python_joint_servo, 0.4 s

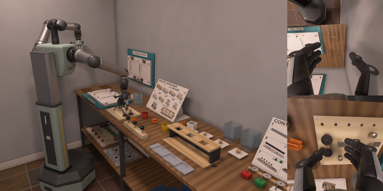R joints 87 128 -113 106 -65 -1 3, 114 -633 906, 3 5 -100, 45 89 6, 51, tips 0 -35 145, 23 33 146, 0 33 146, -23 33 146. L joints 139 18 -133 82 -76 49 12, 577 190 1272, -1 0 -100, 63 77 -1, 76, tips 0 48 145, 23 -46 147, 0 -46 146, -23 -46 147. Torso joints 823. Base. Camera -1442 -1523 1619, 86 39 -32, 41 -91 0
right.servo_j([1.514, 2.239, -1.964, 1.850, -1.128, -0.025, 0.049])
right.gripper.move(0.051)
right.move_thumb(0.000, -0.035, 0.145)
right.move_index(0.023, 0.033, 0.146)
right.move_middle(0.000, 0.033, 0.146)
right.move_ring(-0.023, 0.033, 0.146)
left.servo_j([2.433, 0.318, -2.324, 1.426, -1.324, 0.863, 0.209])
left.gripper.move(0.076)
left.move_thumb(0.000, 0.048, 0.145)
left.move_index(0.023, -0.046, 0.147)
left.move_middle(0.000, -0.046, 0.146)
left.move_ring(-0.023, -0.046, 0.147)
torso.move(0.823)
base.move(0.000, 0.000, 0.000)

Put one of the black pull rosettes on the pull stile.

right.servo_j([1.519, 2.262, -2.012, 1.789, -1.081, -0.019, 0.067])
right.move_ring(-0.023, 0.032, 0.146)
left.servo_j([2.432, 0.318, -2.325, 1.425, -1.323, 0.863, 0.208])
left.move_thumb(0.000, 0.048, 0.144)
